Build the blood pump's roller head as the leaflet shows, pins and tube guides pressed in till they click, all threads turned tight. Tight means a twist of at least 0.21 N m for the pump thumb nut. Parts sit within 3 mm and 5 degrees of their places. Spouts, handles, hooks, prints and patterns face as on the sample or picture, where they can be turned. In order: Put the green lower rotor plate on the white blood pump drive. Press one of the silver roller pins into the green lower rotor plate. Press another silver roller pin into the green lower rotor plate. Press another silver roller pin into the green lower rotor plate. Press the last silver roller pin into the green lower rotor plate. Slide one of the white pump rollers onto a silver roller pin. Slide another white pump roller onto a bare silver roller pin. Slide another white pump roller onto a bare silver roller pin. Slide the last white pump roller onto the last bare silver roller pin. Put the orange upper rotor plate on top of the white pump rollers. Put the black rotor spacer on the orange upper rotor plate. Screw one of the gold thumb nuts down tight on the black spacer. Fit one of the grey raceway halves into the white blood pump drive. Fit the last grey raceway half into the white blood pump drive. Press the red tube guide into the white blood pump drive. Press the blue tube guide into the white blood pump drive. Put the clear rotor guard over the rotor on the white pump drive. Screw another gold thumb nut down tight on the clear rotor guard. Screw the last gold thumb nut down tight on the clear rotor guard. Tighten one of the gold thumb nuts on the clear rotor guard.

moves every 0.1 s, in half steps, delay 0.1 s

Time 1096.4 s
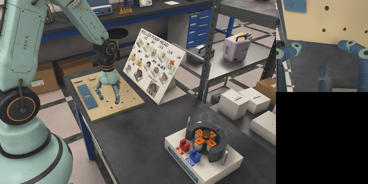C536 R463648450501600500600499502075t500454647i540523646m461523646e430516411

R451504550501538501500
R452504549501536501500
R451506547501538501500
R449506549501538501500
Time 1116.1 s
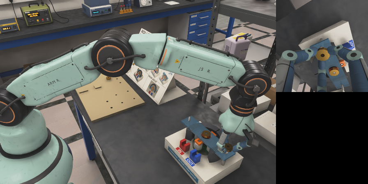C536 R571635362500600500410500543023t500481646i518510646m484509646e486558372

R503504506
R503504506501498499500
R501504501
R500506500
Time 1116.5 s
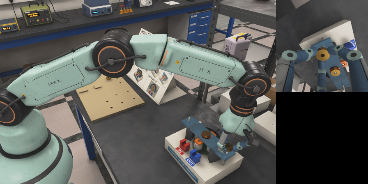C536 R572636363501600500409500542023t500481646i518510646m484509646e487558373

R500510500
R500512500
R500512500t501510495i486492493m513494494
R500510500t501508496i488493494m510496495
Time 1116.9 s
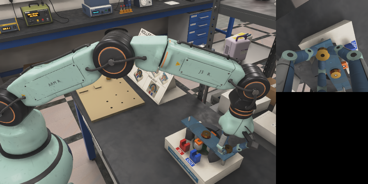C536 R572638363501600500409500542023t500481646i518510646m484509646e487559373

R500508500t501508496
hold
Rt501509496i487493493m511494495
Rt501510496i485492493m513494494
Rt501512495i484491492m515493493
R501502501500502500500t501512495i483491492m515492493
R501502501500530500500t501512495
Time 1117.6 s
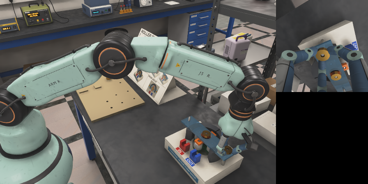C536 R572639363501600500409500542023t500481646i518510646m484510646e487559373

R499502501500574500500t501512495
R499502501500600500500
R499502501500608500500
R499502501500610500500
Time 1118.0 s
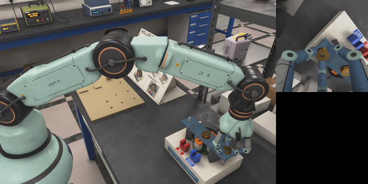C536 R572639363501600500445500584023t500481646i518510646m485509646e487559373

R499502501500612500500
R499502501501612501500
R499502501501612501500
R499502501500610500500
